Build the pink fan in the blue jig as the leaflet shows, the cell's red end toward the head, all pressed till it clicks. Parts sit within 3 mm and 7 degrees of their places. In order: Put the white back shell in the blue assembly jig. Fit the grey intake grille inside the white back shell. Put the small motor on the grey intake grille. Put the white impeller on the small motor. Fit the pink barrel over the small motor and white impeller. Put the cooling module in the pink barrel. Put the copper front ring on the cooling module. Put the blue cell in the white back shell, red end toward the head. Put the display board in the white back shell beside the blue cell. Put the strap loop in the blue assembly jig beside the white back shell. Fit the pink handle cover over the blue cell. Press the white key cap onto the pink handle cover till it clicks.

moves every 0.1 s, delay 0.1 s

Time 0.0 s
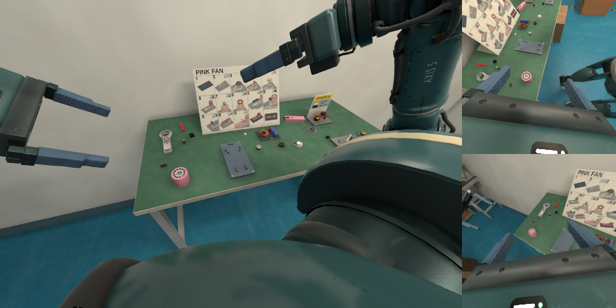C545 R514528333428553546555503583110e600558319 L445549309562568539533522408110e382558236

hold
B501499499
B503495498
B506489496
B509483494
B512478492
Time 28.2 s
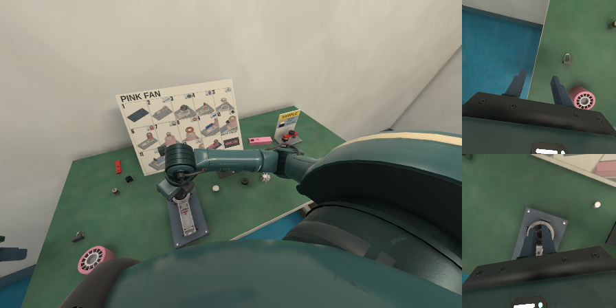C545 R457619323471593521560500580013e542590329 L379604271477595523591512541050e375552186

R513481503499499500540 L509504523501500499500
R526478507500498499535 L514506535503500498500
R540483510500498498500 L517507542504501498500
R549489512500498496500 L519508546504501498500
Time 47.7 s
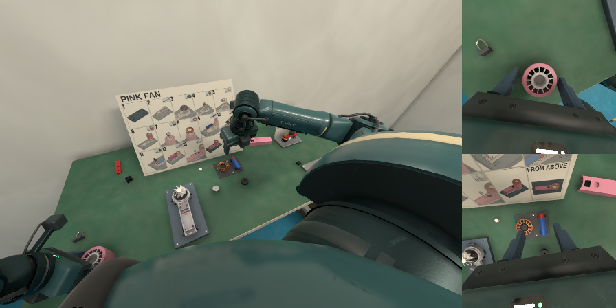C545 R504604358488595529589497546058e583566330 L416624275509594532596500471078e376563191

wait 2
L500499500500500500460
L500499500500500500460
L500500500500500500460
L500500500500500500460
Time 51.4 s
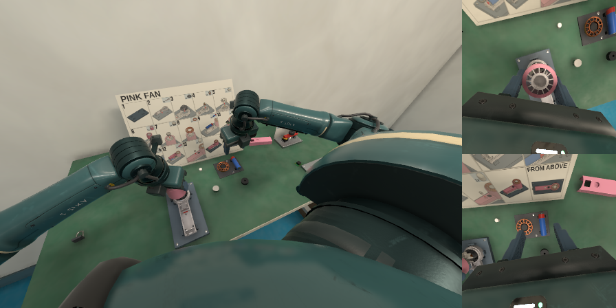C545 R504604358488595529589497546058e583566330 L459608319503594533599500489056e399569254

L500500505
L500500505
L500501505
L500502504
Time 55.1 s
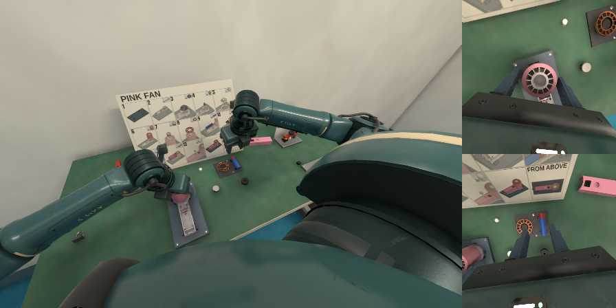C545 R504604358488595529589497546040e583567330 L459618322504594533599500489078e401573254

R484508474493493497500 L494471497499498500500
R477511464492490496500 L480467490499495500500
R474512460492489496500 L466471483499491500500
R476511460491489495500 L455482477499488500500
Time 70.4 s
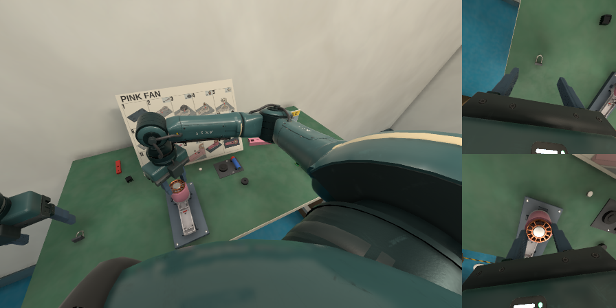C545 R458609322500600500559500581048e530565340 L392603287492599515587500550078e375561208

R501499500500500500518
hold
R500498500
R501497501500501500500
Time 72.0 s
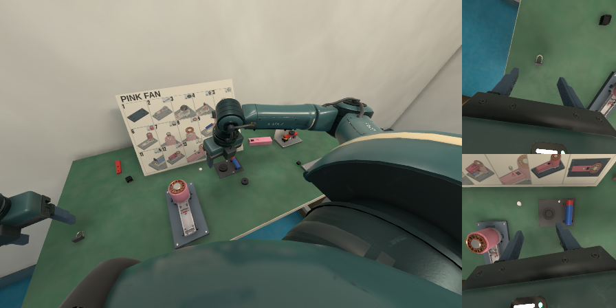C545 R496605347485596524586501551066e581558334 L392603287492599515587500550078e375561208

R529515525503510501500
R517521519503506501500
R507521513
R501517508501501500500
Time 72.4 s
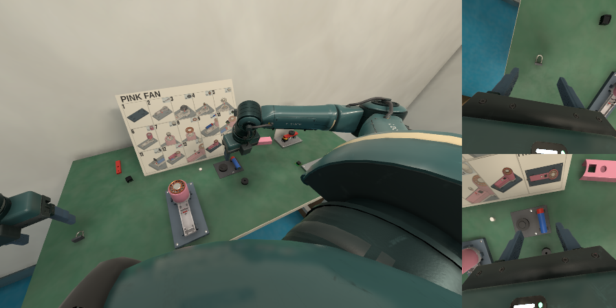C545 R507612357487595529592500539066e588557330 L392603287492599515587500550078e375561208

R499510503
hold
hold
hold
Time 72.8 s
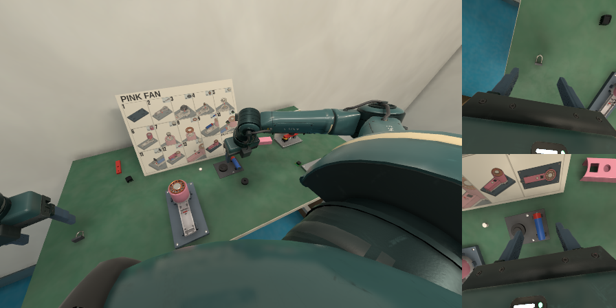C545 R506616358487595529592500539066e587558330 L392603287492599515587500550078e375561208

hold
R499509502500500500470
R498519504
R498522505
R498517505e495503502
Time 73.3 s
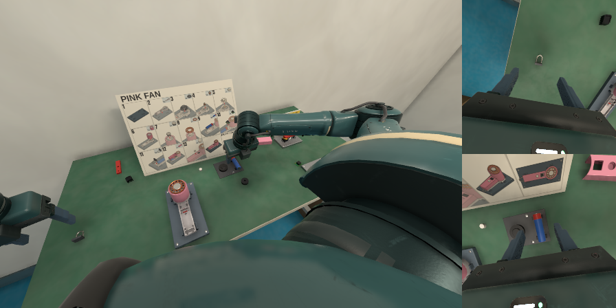C545 R506621359487595529592500539050e586560330 L392603287492599515587500550078e375561208

R499510503
hold
hold
hold
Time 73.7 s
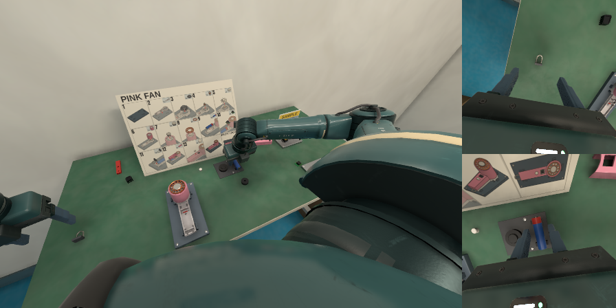C545 R506624360487595529592500539036e585560331 L392603287492599515587500550078e375561208

R500500500500500500464
hold
hold
hold
hold
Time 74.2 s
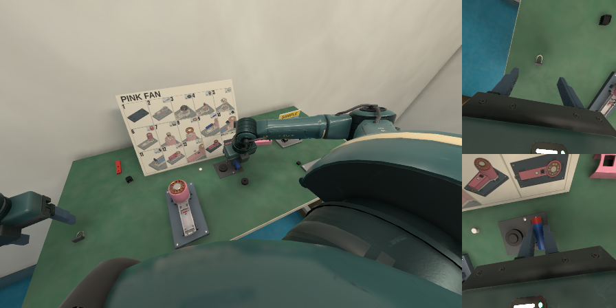C545 R505624360487595529592500539017e585560331 L392603287492599515587500550078e375561208

hold
hold
hold
R499486499
R496472495
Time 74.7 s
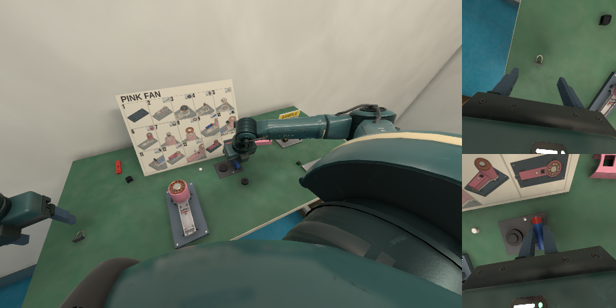C545 R505623360487595529592500539017e585560331 L392603287492599515587500550078e375561208

R489466484
R481472472
R475482463
R472491459
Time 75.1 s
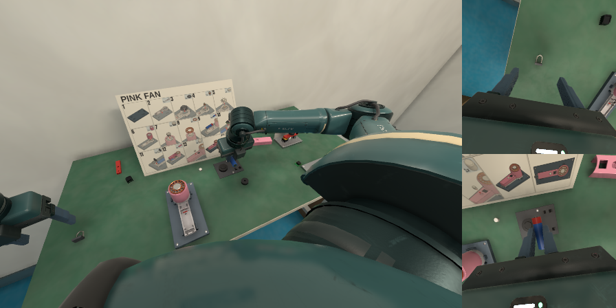C545 R498611350487595529592500539017e580560334 L392603287492599515587500550078e375561208

R472497457
R472499457e461514511
R472500456
R471500457
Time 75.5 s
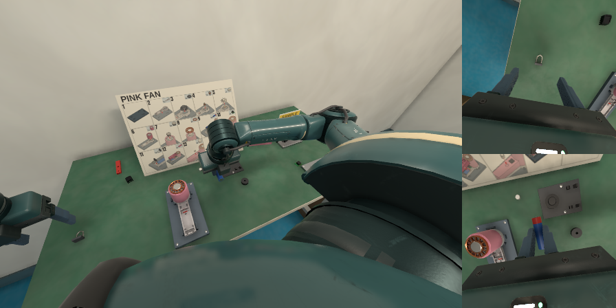C545 R487610332488595530592500539017e564566339 L392603287492599515587500550078e375561208

R471500456e449515504
R472500457e447503505
R472500457e445490506
R474501459e444482503
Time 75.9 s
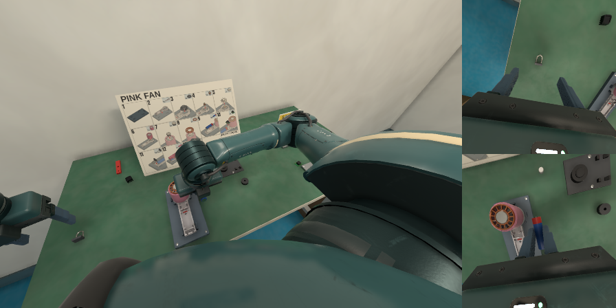C545 R475610314488595530592499539017e542568341 L392603287492599515587500550078e375561208

R478506465e453482500
R483511474e465491496
R490514485e481501495
R496514493
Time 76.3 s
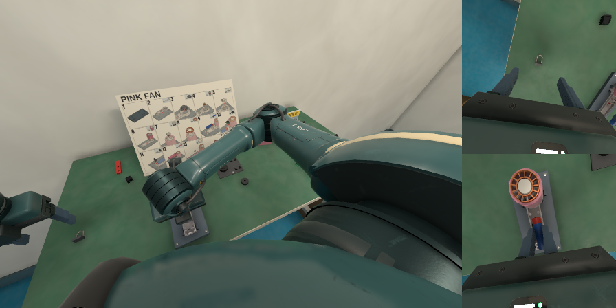C545 R467614303488595530592499539017e526564340 L392603287492599515587500550078e375561208

R499509498
hold
R500500500
hold
hold
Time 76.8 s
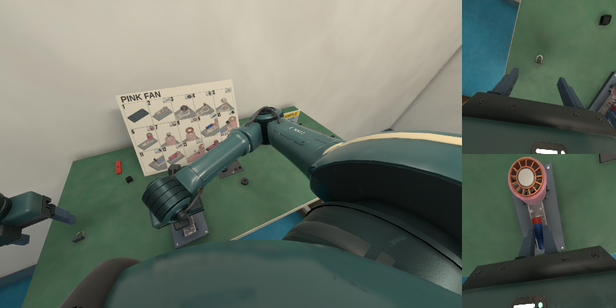C545 R467617302488595529592500539017e526565339 L392603287492599515587500550078e375561208

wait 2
R501502500
R502503500
R502504500
R501505500
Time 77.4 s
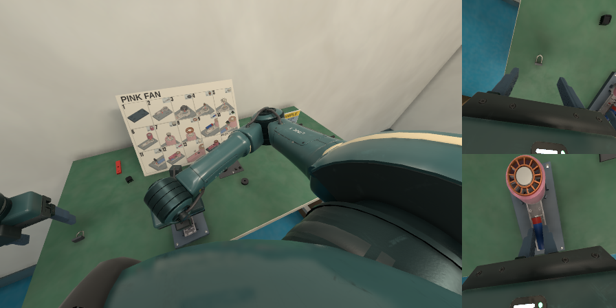C545 R468618302488595529592500539017e526566339 L392603287492599515587500550078e375561208

R500506500
R500505500
R500505500
R500505500
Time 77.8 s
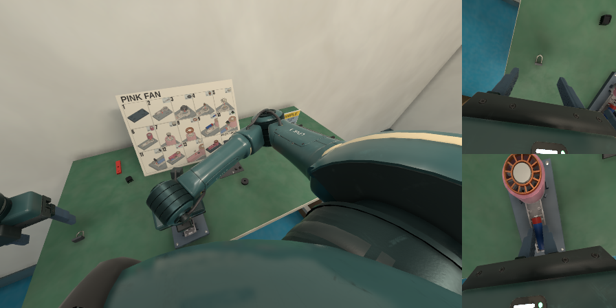C545 R468620302488595529592500539017e527567339 L392603287492599515587500550078e375561208

R500506500
R500508500500500500500
R500508500
R500508500
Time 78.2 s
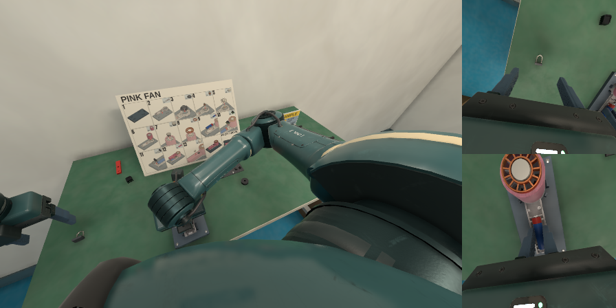C545 R467621302488595530592500539017e527568339 L392603287492599515587500550078e375561208

R500509500
R500511500
R500500500
hold
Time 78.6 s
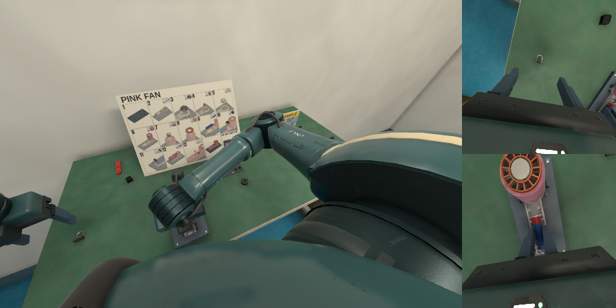C545 R467621302487595530592500539017e527568339 L392604287492599515587500550078e375561208

hold
hold
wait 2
R500500500500500500520
hold
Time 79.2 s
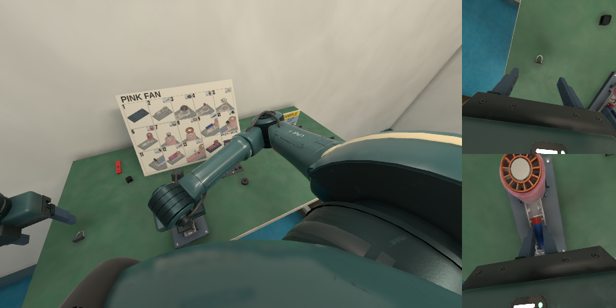C545 R467621302488595530592500539017e527568339 L392603287492599515587500550078e375561208

R500499500
R501497501
R504487506
R509478512499499501500
R520479522498498502500
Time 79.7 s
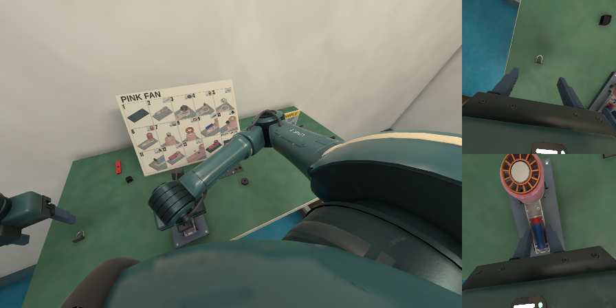C545 R469618304487595530592500539037e530565341 L392603287492599515587500550078e375561208

R530486531496497503500
R536493535495496503500
R539497534495496503500
R541500533497497501500
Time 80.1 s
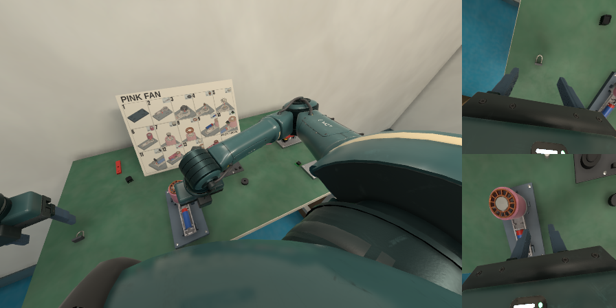C545 R481612316482596523590507543037e559558342 L392603287492599515587500550078e375561208

R543500532499498499500
R544501531501499496500e554481482
R546501530503500495500
R548500528504500494500
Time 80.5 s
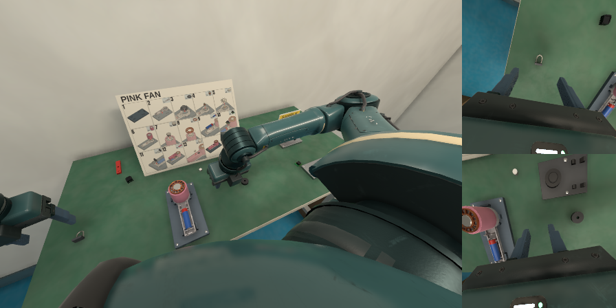C545 R500612329483596522589505546037e583551334 L392603287492599515587500550078e375561208

R549500525504500494500
R550500524503500493500
R551500523502500493500
R551500521502500493500
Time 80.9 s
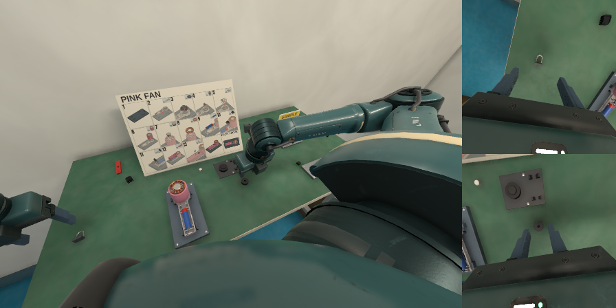C545 R520612339492596526589495546037e600546321 L392603287492599515587500550078e375561208

R551500520502500494500
R552500518501500495500
R552500517501499496500
R552500516501498500500e524486456
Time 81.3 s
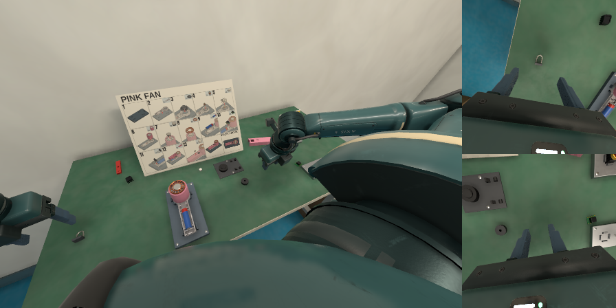C545 R542612347499596528588488546037e612539306 L392603287492599515587500550078e375561208

R551500515501497505500e522487451
R548500513501495508500
R546501513501495509500
R540504512501496508500
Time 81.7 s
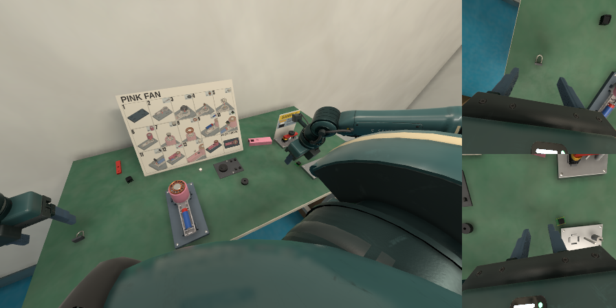C545 R562613353490595529586494551037e619534287 L392603287492599515587500550078e375561208

R532509511500497506500
R518513509
R507514506500499500500
R500509503e500505504
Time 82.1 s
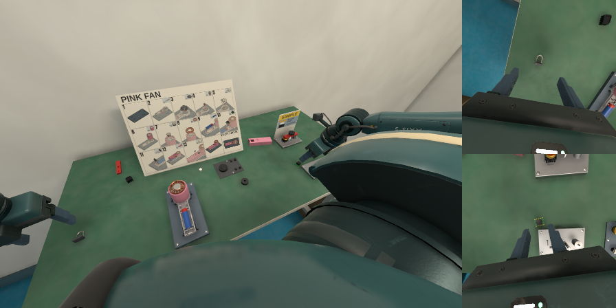C545 R573616357481594529585500553037e619533284 L392603287492599515587500550078e375561208

hold
R500500500
hold
hold
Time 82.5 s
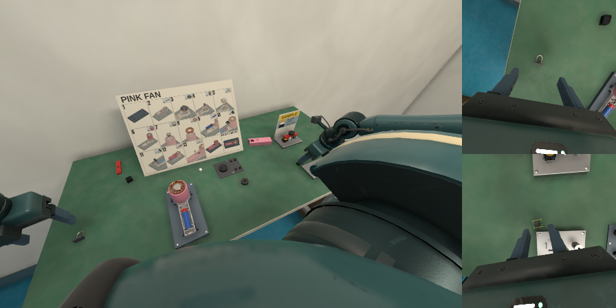C545 R573618358482594529584500554037e619534285 L392604287492599515587500550078e375561208

R497510502500500501496
R494519504
R494521505
R495517504
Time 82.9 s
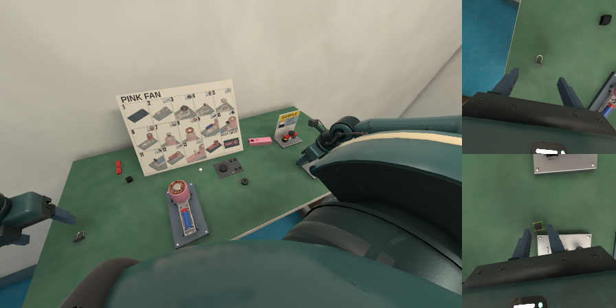C545 R572623359481594529584501554033e618535288 L392604287492599515587500550078e375561208

R498510502
R499504501
hold
hold
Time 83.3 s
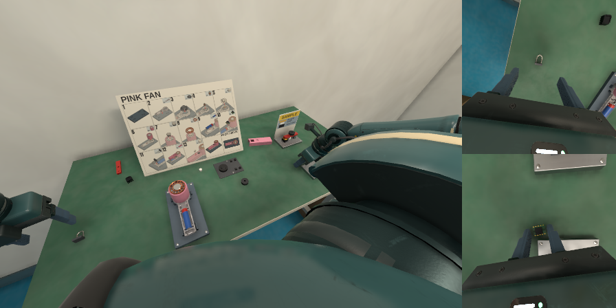C545 R571627360481594529584501554033e617536292 L392604287492599515587500550078e375561208

R500499500500500500468
hold
R500500500
hold
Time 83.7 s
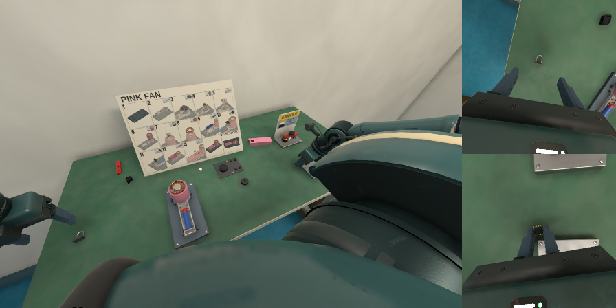C545 R571627360481594529584500554014e617536292 L392604287492599515587500550078e375561208

hold
hold
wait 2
R500484500
R500467500
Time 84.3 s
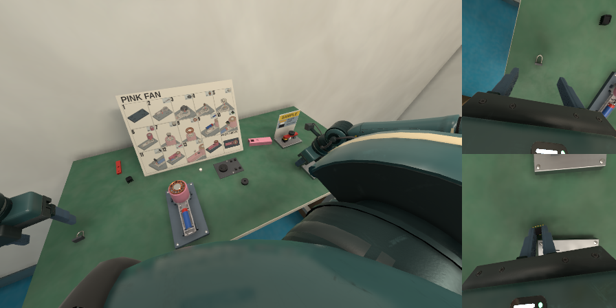C545 R571625360481594529584501554013e618535290 L392604287492599515587500550078e375561208

R497454500e505497481
R491451498500501500500e504499484
R476459494
R461471490500502500500
